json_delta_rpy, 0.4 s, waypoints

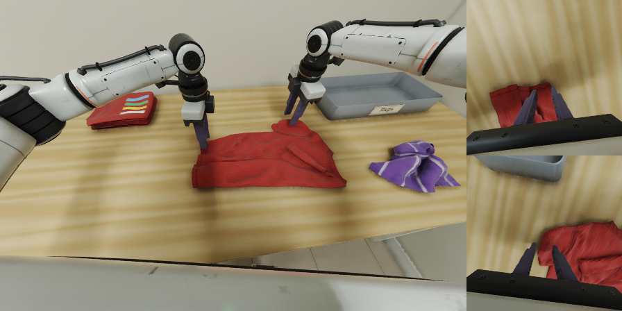R 633 -188 49, 14 0 -99, -95 -27 -14, 42. L 503 118 43, 0 0 -100, 100 1 0, 36. Base. Head 3 53. Camera 144 4 436, 60 3 -80, 5 -100 0

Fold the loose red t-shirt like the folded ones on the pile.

{"right": {"position": {"x": 1.4, "y": 0.5, "z": -22.5}, "rotation": {"roll": 2.1, "pitch": 1.6, "yaw": -4.9}}, "left": {"position": {"x": 0.0, "y": -0.1, "z": -20.7}}, "head": {"pan": 0.1, "tilt": -0.1}}
